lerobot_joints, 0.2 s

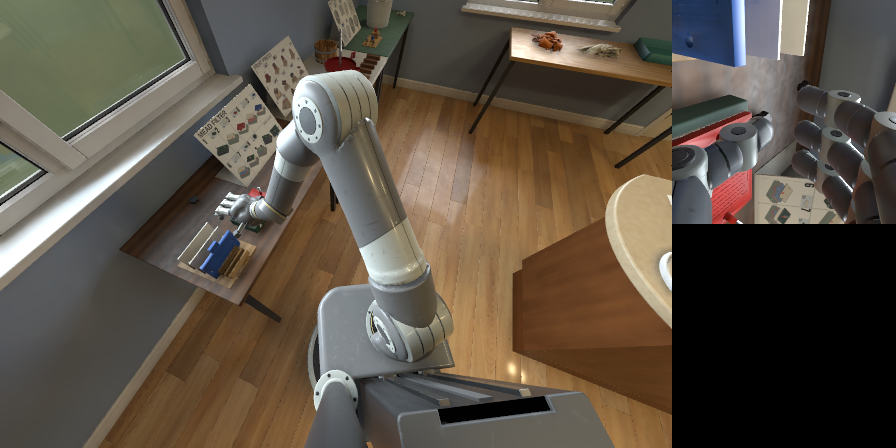R joints -23 42 20 120 -16 -38 6, 506 498 901, 36 75 -56, 24 50 83, 16, tips 0 -21 176, 30 19 178, 0 18 178, -30 19 178. Torso joints 751. Base. Camera 7 151 1604, 51 -5 -86, -9 -100 0
{"j1.pos": -22.8, "j2.pos": 41.6, "j3.pos": 19.6, "j4.pos": 119.9, "j5.pos": -16.2, "j6.pos": -37.6, "j7.pos": 5.8, "grip.pos": 11, "thumb_x.pos": 0.0, "thumb_y.pos": -20.9, "thumb_z.pos": 175.8, "index_x.pos": 30.3, "index_y.pos": 18.5, "index_z.pos": 178.0, "middle_x.pos": 0.0, "middle_y.pos": 18.4, "middle_z.pos": 177.9, "ring_x.pos": -30.3, "ring_y.pos": 18.7, "ring_z.pos": 177.5, "t1.pos": 751.2, "forward.pos": 0.0, "left.pos": 0.0, "turn_left.pos": 0.0}

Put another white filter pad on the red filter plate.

{"j1.pos": -31.3, "j2.pos": 38.6, "j3.pos": 18.3, "j4.pos": 114.0, "j5.pos": -13.9, "j6.pos": -21.2, "j7.pos": 3.1, "grip.pos": 11, "thumb_x.pos": 0.0, "thumb_y.pos": -21.0, "thumb_z.pos": 175.8, "index_x.pos": 30.3, "index_y.pos": 18.6, "index_z.pos": 178.0, "middle_x.pos": 0.0, "middle_y.pos": 17.7, "middle_z.pos": 177.7, "ring_x.pos": -30.3, "ring_y.pos": 18.7, "ring_z.pos": 177.5, "t1.pos": 751.2, "forward.pos": -0.2, "left.pos": 0.0, "turn_left.pos": 0.0}
